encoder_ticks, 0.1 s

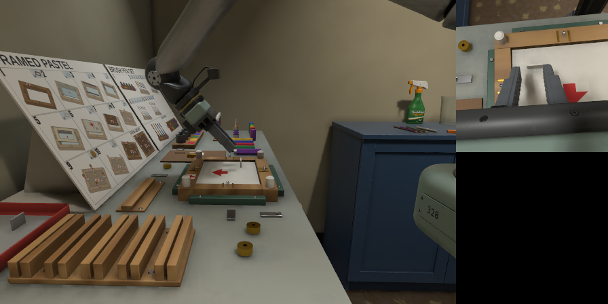R joints 35 56 1 76 -24 86 -25, 403 -359 72, -68 0 -73, 0 100 0, 28. Torso joints 514. Base. Camera 392 326 219, 2 -97 -23, -100 -2 0
2450,2681,2058,2916,1777,3027,1768,28,514,0,0,2048

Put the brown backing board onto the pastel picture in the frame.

2486,2675,2077,2879,1798,2977,1735,28,513,0,0,2048
